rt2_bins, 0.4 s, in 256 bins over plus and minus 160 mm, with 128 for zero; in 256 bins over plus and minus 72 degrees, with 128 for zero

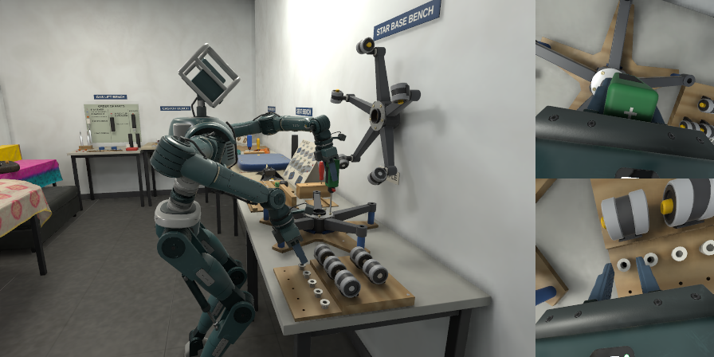R 304 -457 49, 43 0 -90, 0 -100 0, 36. L 514 -175 224, 27 -1 -96, 0 -100 1, 42. Base. Camera 29 -1299 500, 19 95 -23, 98 -20 0

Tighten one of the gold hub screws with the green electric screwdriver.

0 128 128 128 128 128 128 171 128 128 124 128 128 128 181 128 128 128
